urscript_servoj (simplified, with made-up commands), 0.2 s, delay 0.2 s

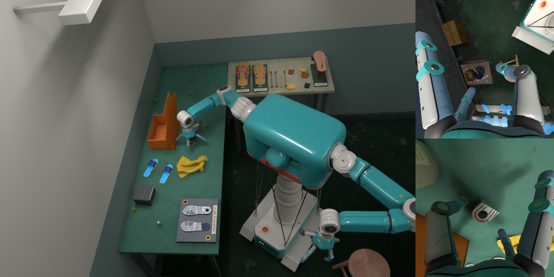R joints -37 50 36 116 -118 95 139, 156 -594 37, 1 0 -100, 86 52 1, 79, tips 0 -46 123, 96 0 108, 0 46 123, -95 0 110. L joints 65 92 -62 136 -96 78 -50, 360 349 187, 18 4 -98, -35 -93 -10, 56, tips 0 35 123, 96 0 109, 0 -35 123, -93 0 111. Torso joints 392. Base. Camera 916 466 1598, -41 -49 -77, -64 76 -14
right: servoj([-0.6538, 0.8662, 0.6308, 2.0327, -2.0522, 1.6604, 2.4249])
right: rq_move(95)
right: set_thumb([0.000, -0.046, 0.123])
right: set_index([0.096, 0.000, 0.108])
right: set_middle([0.000, 0.046, 0.123])
right: set_ring([-0.095, 0.000, 0.110])
left: servoj([1.1262, 1.6137, -1.0773, 2.3732, -1.6717, 1.3553, -0.8695])
left: rq_move(142)
left: set_thumb([0.000, 0.035, 0.123])
left: set_index([0.096, 0.000, 0.109])
left: set_middle([0.000, -0.035, 0.123])
left: set_ring([-0.093, 0.000, 0.111])
set_torso([0.392])
set_base([0.000, 0.000, 0.0000])

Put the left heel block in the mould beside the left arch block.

right: servoj([-0.6454, 0.8548, 0.6045, 2.0123, -2.0751, 1.6388, 2.4182])
right: set_index([0.097, 0.000, 0.109])
right: set_middle([0.000, 0.047, 0.123])
right: set_ring([-0.097, 0.000, 0.108])
left: rq_move(143)
left: set_ring([-0.097, 0.000, 0.108])
set_base([0.000, 0.000, 0.0002])
